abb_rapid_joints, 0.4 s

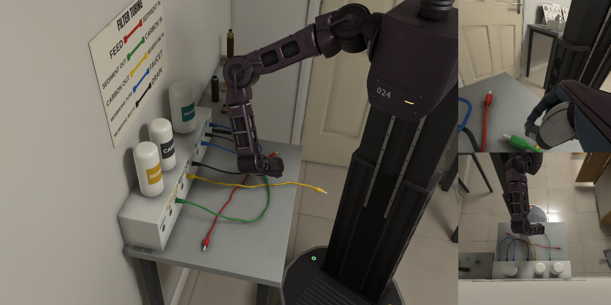R joints 46 54 -116 87 -86 68 79, 146 -324 889, -32 -44 -84, -80 59 0, 0, tips 14 35 100, 15 44 101, 5 37 61, -9 34 54, -18 33 49. Torso joints 898. Base. Camera 984 239 1851, -56 -49 -67, -66 75 0
MoveAbsJ [46.4,53.9,-115.5,86.8,-85.6,68.1,79.2], vmax, fine, tool0;
g_MoveTo 0.0;
Set_thumb [13.9,35.3,100.4];
Set_index [15.0,44.0,100.9];
Set_middle [5.1,36.7,60.9];
Set_ring [-8.6,33.6,54.1];
Set_little [-18.1,33.0,49.2];
Set_torso [898.2];
Set_base [0.0,0.0,0.0];

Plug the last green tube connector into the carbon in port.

MoveAbsJ [40.2,48.0,-114.3,73.0,-83.1,64.9,71.4], vmax, fine, tool0;
g_MoveTo 11.9;
Set_thumb [12.9,22.0,104.2];
Set_index [12.8,56.4,105.0];
Set_middle [5.4,36.9,61.9];
Set_ring [-8.6,33.9,55.5];
Set_little [-17.5,33.3,50.1];
Set_base [0.1,-0.1,0.0];
